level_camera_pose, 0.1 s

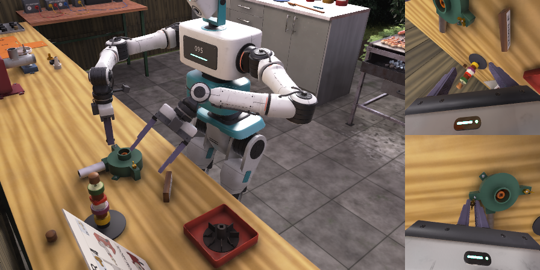R -348 715 1105, 0 100 0, 35 0 -94, 13. L -167 628 869, -63 70 -33, 77 59 -23, 99. Base. Camera 792, 0 53 85, 100 0 0
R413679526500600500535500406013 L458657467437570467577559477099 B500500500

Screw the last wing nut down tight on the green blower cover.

R416679526500600500535500406000
